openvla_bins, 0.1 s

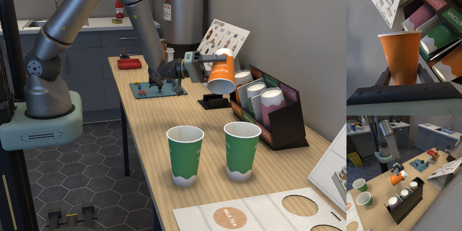R 164 -159 1095, 95 -2 -32, 29 51 81, 63. Camera 502, 0 -92 -39

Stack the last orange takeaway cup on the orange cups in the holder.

131 119 131 152 133 120 143
